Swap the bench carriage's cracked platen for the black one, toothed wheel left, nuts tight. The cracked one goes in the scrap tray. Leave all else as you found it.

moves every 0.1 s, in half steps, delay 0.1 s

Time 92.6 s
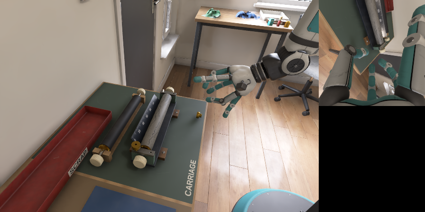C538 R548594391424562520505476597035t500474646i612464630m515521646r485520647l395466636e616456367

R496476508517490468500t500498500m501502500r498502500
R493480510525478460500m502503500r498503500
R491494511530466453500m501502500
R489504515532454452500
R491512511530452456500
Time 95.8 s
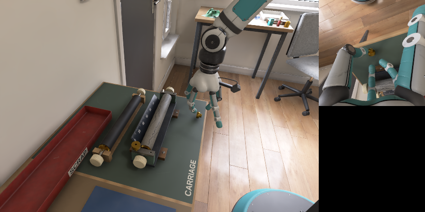C538 R543610392500600500400500496041t500472646i612464630m517523647r483524647l395466636e602468366

R500460500500496500500t500503499i499500501m498497499r502497499l494498495
R500462503500470500500t500501500i501500499m500499500r500499500l493498494
R498478504501442502500t500502499i500500499m498498499r501498499l498499498
R495496504501428502500t500499501i502499498m500500501r500500501l498499498
R494510502503424500500i503499497
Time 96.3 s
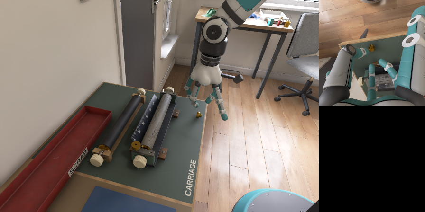C538 R543604393499600500403499474038t500474646i611464631m516521646r484522646l388464631e605464365

R495520504503424500500t500499501
R495524504500430500500
R497526502499450498500
R501526502499470498500
R501518502500486500500
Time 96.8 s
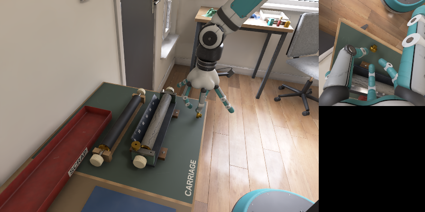C538 R541609393499600500438500422038t500473647i611464631m516522647r484522647l387463629e601468366

R503510500
R502502499500500500500
hold
hold
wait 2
R503510500
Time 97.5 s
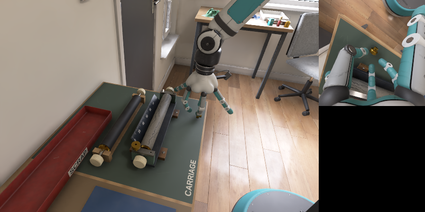C538 R541612393500600500443500418038t500473647i611464631m516522647r484522647l387463629e600470367

R503520500
R503522500
R503520500
R503516500
R503514500
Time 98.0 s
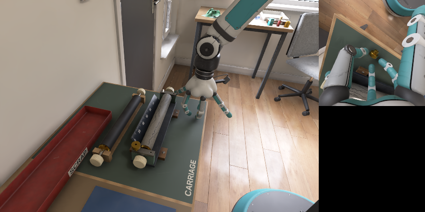C538 R541617393500600500443500418038t500473647i611464631m516522647r484522647l387463629e598473368

R500510500
R500506500
hold
hold
Rt500502500i501500498m498498500r502498500
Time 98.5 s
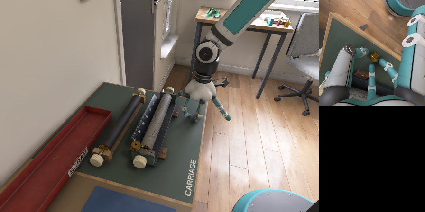C538 R541620393500600500443500418038t500473647i611464631m516522647r484522647l387463629e597475368

Rt500506500m496495500r504495500
hold
Rt500505499m497496499r503496499
Ri503499497m498497499r502497499l501500501
Rt500501500i504499496l500500499
Rt500502499i504499497m499498499r501498499l500501500
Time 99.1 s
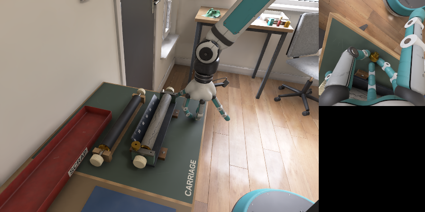C538 R541619393500600500443500418025t500479646i609465633m512517647r488517647l387463629e597475368

R503492500i502499498l501501501
R503482500i501499499m499498499l501500500
R501472502i499500501r501499500
R501464502i498501502l499500499
R503454500i498501501
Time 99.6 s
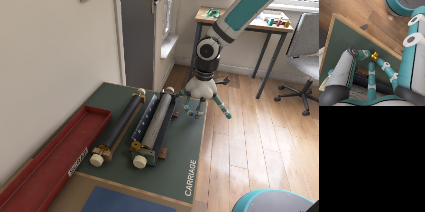C538 R541615393500600500443500418023t500480646i610464632m512516647r489515646l394465635e599472367

R503448500l497499498
R502448503502500503500
R503456510505500506500
R501480522512500516500
R501508532517500527500
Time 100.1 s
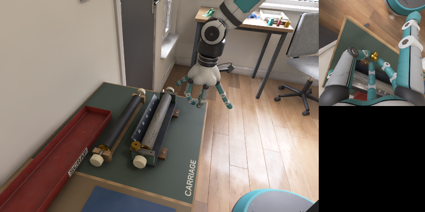C538 R541603395496600503443500418022t500480646i605466636m512516647r490514646l392465633e605464365

R503518532518500532500
R504516526519500533500t500501500l501500501
R504512519517498534500
R505508511513496535500
R507500507511496536500l500500499
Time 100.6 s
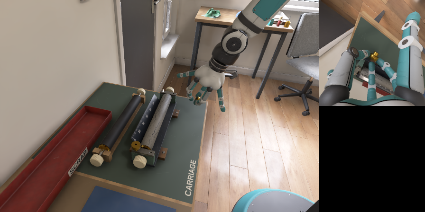C538 R540607402469594517444497417023t500480646i604466637m512516647r490514646l392465633e608462367

R508492501511496536500t500502499m498498499
R510486493509496536500
R511480487507496537500
R515472479505496538500m499498499
R517466475504494536500
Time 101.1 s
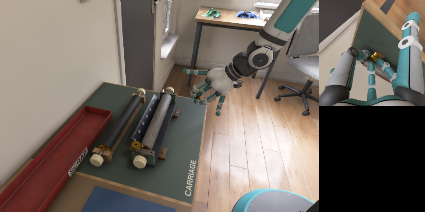C538 R541605401440577523450486415022t500480646i604466637m511516647r490514646l396466636e610461369

R519466472504494536500
R519474472500496534500
R513502481499498523500
R507528493500498510500
R503542498
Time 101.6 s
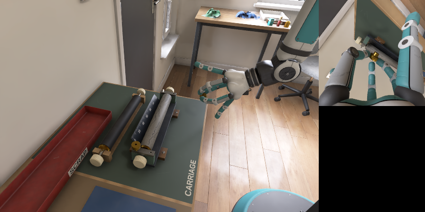C538 R545599395419555522459474413022t500480646i604466637m511516647r490514646l396466637e609464372

R503544500
R503544500
R501542502
R501538502
R502532499
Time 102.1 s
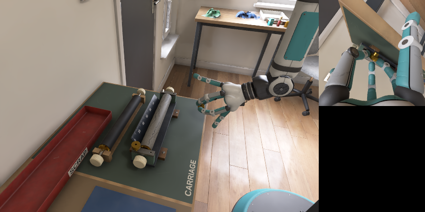C538 R545611394419554522459474412022t500480646i604466637m511516647r490514646l396466637e601475378

R502522499
R503514500
R503510500m500497499
R502506499
R502502499
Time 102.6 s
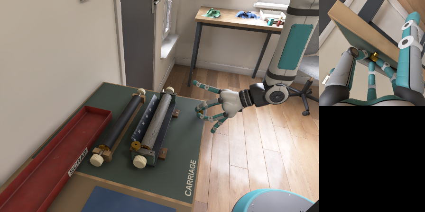C538 R545617394419554522459474412022t500480646i604466637m511516647r490514646l396466637e598482380

hold
hold
Ri504499497m499498500l496499497
Rt500501500i501500499m500499500l499500499
Rt500499500i499500500m501500500l501500500
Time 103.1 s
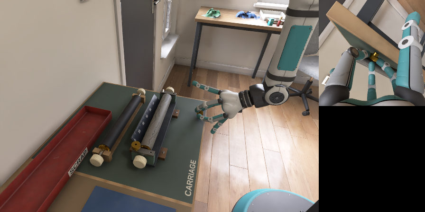C538 R545617394419554522459474412022t500480646i605466636m511516647r490514646l395466636e598482380

Ri499500501m501501500r499501500l501500501
Rt500499500
Rt500499500m501501500r499502500
Rt500497500i499500501m502503500r498503500l501500501
Rt500496500i501500499m503504500r496505500l499500499
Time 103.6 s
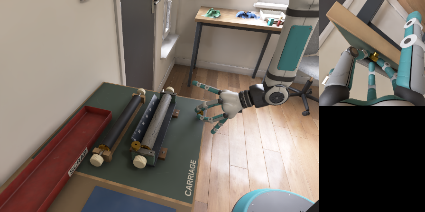C538 R545618394419554522459474412025t500479646i605466636m512517647r489515646l395466636e598482380

Ri505499496l495499496
Rt500498500
R503498500i504498497r499502501l496499497
R507490500i504498496l496499496
R513482498i504498496l496499496
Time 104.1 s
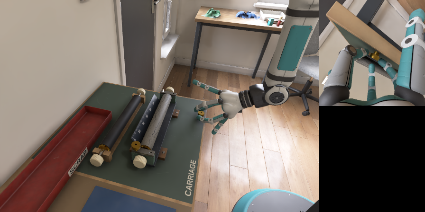C538 R545617394419554522459474412035t500474646i608465633m515521647r485520646l391465633e598481380

R516480495
R518480494
R515474497l499499499
R512468499i501500499
R507456500
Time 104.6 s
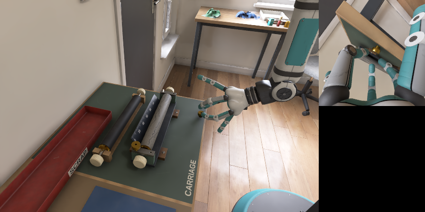C538 R549612393419554522459474412036t500474646i612463630m515521647r485521647l388464629e601477379

R504444499
R502436499
R502440499
R500454500
R501468502
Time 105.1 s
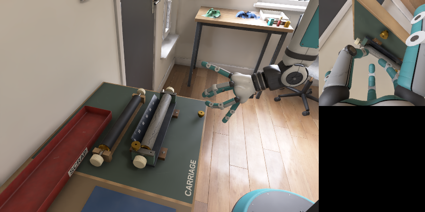C538 R550598393419554522459474412036t500474646i613463629m515521647r485521647l387463629e610463373

R501480502
R503488500
hold
hold
hold
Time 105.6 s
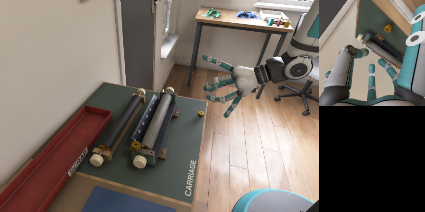C538 R550593393419554522459474412036t500474646i613463629m515521647r485521647l387463629e614459371

R496490505495506489500t500498501m501501500r499501500
R493482510488514477500
R492484513482522471500t500498500m501502500r499502500
R492496513476528470500m500501500r499501500
R489508515472532471500t500499500m501501500r499501500
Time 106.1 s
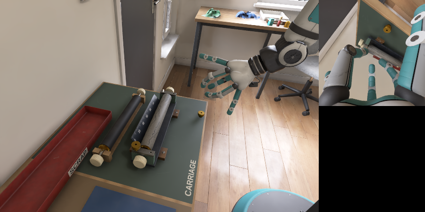C538 R548592395432569524445473421039t500472647i613463629m516522647r484522647l387463629e619453365

R489514513470536472500t500499500r499501500
R491516511468538473500
R492518506470540475500
R495520504472540476500
R494518499472538476500
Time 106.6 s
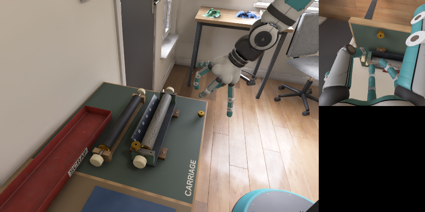C538 R546597398460589520416472454041t500471647i613463629m517523647r483523647l388463629e618453362

R495518496476536473500
R494520492476536473500
R496526488477534472500
R498534487479528471500
R499536491482518476500
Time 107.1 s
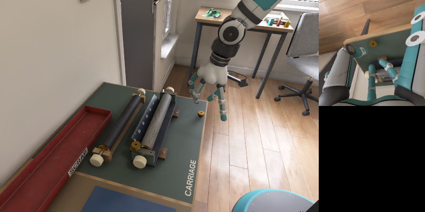C538 R545605395492599506401492493041t500471647i613463629m517523647r483523647l388463629e607462365

R500532497488508484500
R503522500494500492500
R503512500
hold
R502500499500500500500
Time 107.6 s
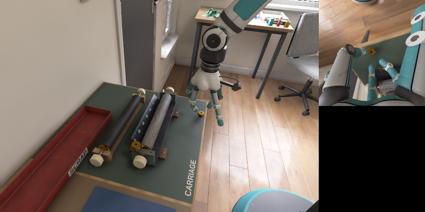C538 R545610394500600500400500496041t500471647i613463629m517523647r483523647l388463629e602468367

hold
hold
R501498502
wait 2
R506510501
R509522499t500501500m499500500r501499500
R509528499
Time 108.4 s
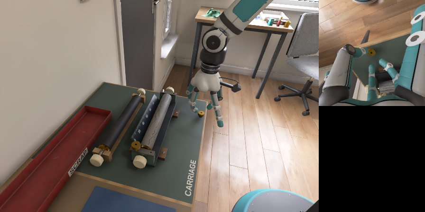C538 R545612394500600500400500496041t500471647i613463629m517523647r483523647l388463629e602468367

R507526500t500502500m499498500r501498500
R506520501t500503499i499500501m498497499r502498499
R503516500t500506498i496501504m496495498r503495498l504501503
R502510499t500501500i500500501m499499500r501499500l499500500
R500506500t500503499i499501501m498497499r502497499l501500501
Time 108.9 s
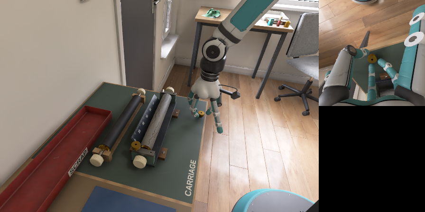C538 R546618394500600500400500496032t500476645i611464631m514519646r486520646l390464631e599472369

Rt500498501i502500498m501501501r499501501l498500498
Ri502499498l499500499
R503498500t500499501i503499497m500500501r500500501
Rt500504500m497496500r503497500
Rr503496500
Rt500505500m497495500r503496500
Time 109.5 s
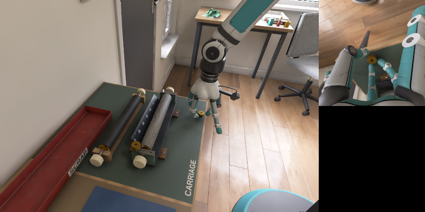C538 R546619394500600500400500496031t500476646i611464631m513519647r486519647l388464629e599473369

Rt500504500m498497500r503496500
Rt500501500i502499498m499498499r501498499
Rt500504498i501500499m497496497r502497498l502501502
Rt500507496i497501503m496494496r503495497l505502504
Ri494502505l506502505
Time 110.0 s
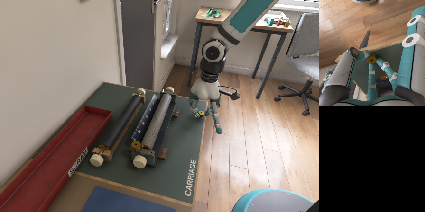C538 R546619394500600500400500496021t500480646i610464632m511515646r489515646l389464630e599473369

R495494504t500507496i493502506m496494497r504495497l506502505
R486490508i494502505l506502505
R477494512i494502504l506502504
R474498512t500506497i496501503r504496497l506502504
R477500509i497501502l507502504
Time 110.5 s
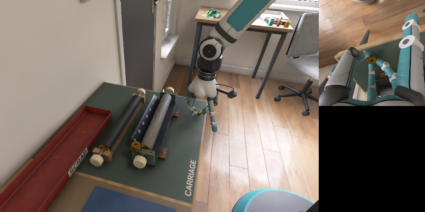C538 R542618396500600500400500496020t500481646i601467639m510515646r489514646l398467638e598475370

R483500507i497501502r504496498l506502504
R489502505i499500501l506502503
R495504504i498500501l505502503
Rl505501503
hold
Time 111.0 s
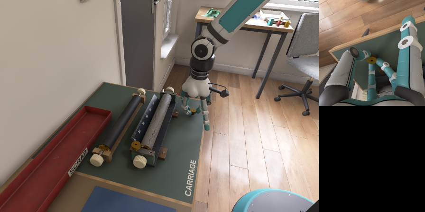C538 R538619397500600500400500496020t500481646i598468641m510515646r489514646l406470642e596477370

Ri499501501l504501502
hold
hold
Rt500503499m498497499r502498499l499500500
Rt500499500i500499499m500499500r500499500
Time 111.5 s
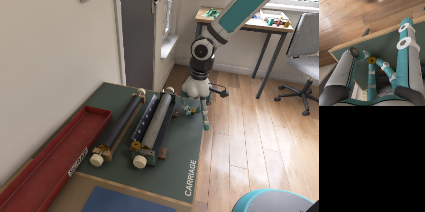C538 R538619398500600500400500496021t500481646i596469642m511515647r489514646l411471645e596477370

Rm500501500r500501500
Ri501499499m500501500r500501500
Rt500500499m501501500r499501500
Rt500499500m501501500r499501500
Rt500496500m502503500r498503500
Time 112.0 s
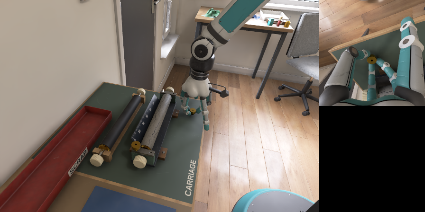C538 R538619398500600500400500496024t500479646i597468641m511516647r488516647l409471645e596477370

hold
Ri506499496m502503500r498504500l492497495
Ri511497492m502502500l487496492
R503488500t500498501m503503500r497503500l485495491
R503470500t500497501i509497492m503503500r497503500l486496490
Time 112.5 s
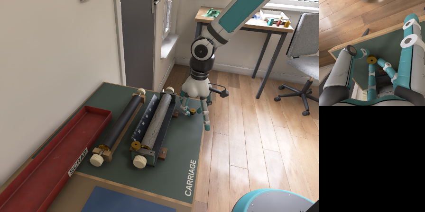C538 R538619397500600500400500496032t500476646i604466637m514519647r486520647l400468639e596477370

R503458500t500497501i506498494m502503500r498503500l491497492
R503454500t500495500i505498496m503504500r497504500l494498495
R503456500t500497500m501502500r499502500
R502462499t500496500m502504500r498503500l498499498
R500474500t500498500m501502500
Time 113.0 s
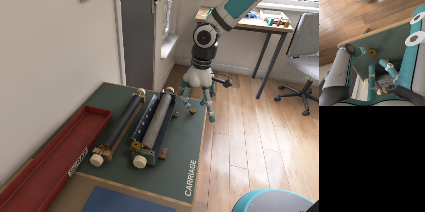C538 R539608398500600500400500496043t500470647i613463629m517524647r483524647l387463629e600471368

R501482502t500497500m502502500r498503500
Rr499502500l497499497
R503496500t500499500m501501500l497499497
Rl496499496
Rl497499497
hold
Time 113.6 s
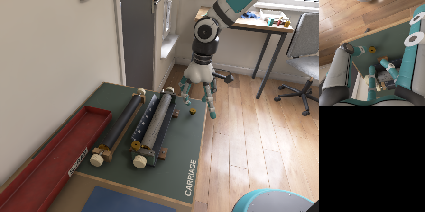C538 R539605398500600500400500496050t500467647i612463629m519527647r481527647l388464630e602468368

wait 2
R504498499 B501500500
R508498497 B502500500
R509498499 B504500500
R512498499 B505500500
R515498497 B507500500
R516498495 B508500500
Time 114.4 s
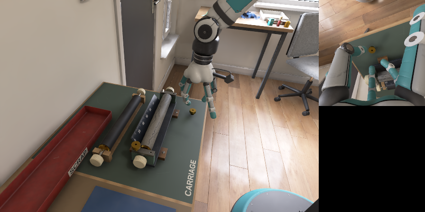C538 R539605398500600500400500496050t500467647i612463629m519527647r481527647l388464630e601467368

R519498496 B509500500
R524500495 B510500500
R524498495 B511500500
R525498494 B512500500
R527498493 B512500500
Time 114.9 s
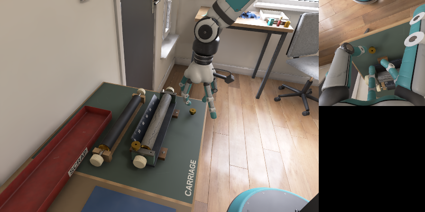C538 R539605397500600500400500496050t500467647i612463629m519527647r481527647l388464630e598465369

R529500492 B513500500
R529498492 B514500501
R530498493 B515500501
R533498491 B516500500
R535498490 B516500500
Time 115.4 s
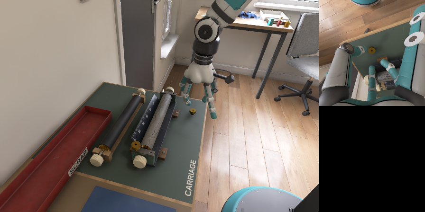C538 R539605397500600500400500496050t500467647i612463629m519527647r481527647l388464630e595462370

R533498491 B517500500
R536498491 B517500500
R534498493 B517500500
R536500491 B517500500
R536498491 B517500500
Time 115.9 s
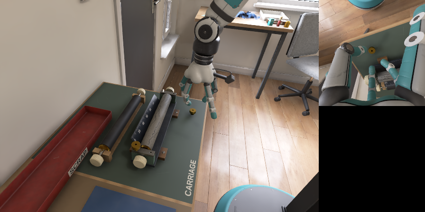C538 R539605397500600500400500496050t500467647i612463629m519527647r481527647l388464630e590458371

R533498491 B516500500
R535498490 B516500501
R536498491 B516500501
R531500492 B516500500
R531500492 B515500500
